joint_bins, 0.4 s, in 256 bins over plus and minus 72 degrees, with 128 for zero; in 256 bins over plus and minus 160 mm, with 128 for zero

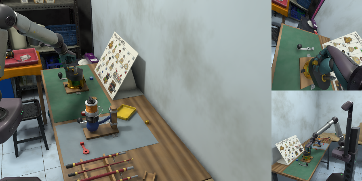R joints -26 21 32 104 4 22 -24, 324 439 126, 1 1 -100, 27 96 1, 6, tips 11 32 124, 17 61 126, 6 44 69, -10 41 63, -21 41 57. Torso joints 575. Base. Camera 639 -1053 794, 5 88 -48, 100 -5 3

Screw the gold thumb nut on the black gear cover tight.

128 128 128 128 128 128 128 25 127 114 131 126 142 132 128 128 128 128 128 128 128 128 128 128 128 128 128
